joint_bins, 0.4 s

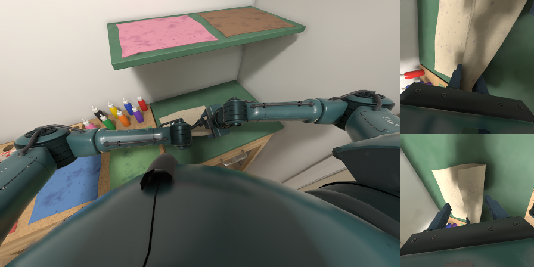R joints 63 50 -86 126 37 -68 -19, 442 -126 872, 52 20 -83, -82 -15 -55, 79. L joints 66 14 -97 104 27 -87 14, 454 -11 829, 59 0 -80, -80 -14 -59, 24. Torso joints 392. Base. Head -13 54. Camera 100 -16 1310, 57 -13 -81, -22 -97 0

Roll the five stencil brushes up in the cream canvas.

143 113 134 101 189 112 103 193 128 131 150 111 184 140 98 51 128 128 128 128 128 128
